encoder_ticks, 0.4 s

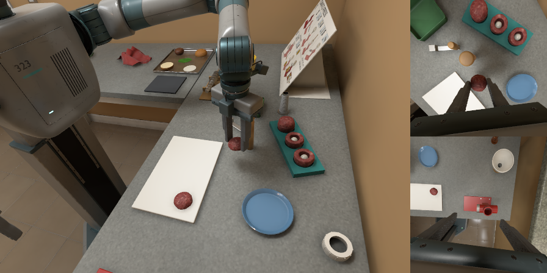R joints -13 128 22 114 -54 79 -147, 463 -408 1182, 0 0 -100, 0 -100 0, 128. L joints 98 27 -102 99 -84 80 -42, 603 102 955, -1 0 -100, 92 -39 -1, 48. Torso joints 709. Base. Camera 760 -346 1420, -37 64 -67, 91 40 -12
1894,3508,2302,3349,1434,2952,378,128,3158,2359,885,3180,1091,2962,1570,48,709,0,0,2048

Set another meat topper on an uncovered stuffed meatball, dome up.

1895,3508,2302,3350,1435,2953,378,128,3156,2322,897,2936,1119,2996,1365,44,708,0,0,2048
